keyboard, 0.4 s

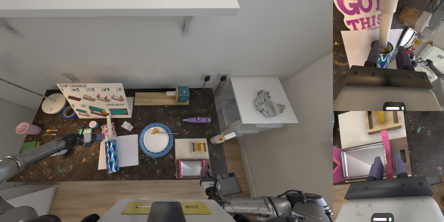R 244 793 -107, -1 68 74, 100 0 1, 30. L -445 776 105, 71 67 19, 65 -74 18, 43. Base. Head 0 69. Camera 865, 0 93 36, 100 0 0

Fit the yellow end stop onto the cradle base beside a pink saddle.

R> a1 r36 w1
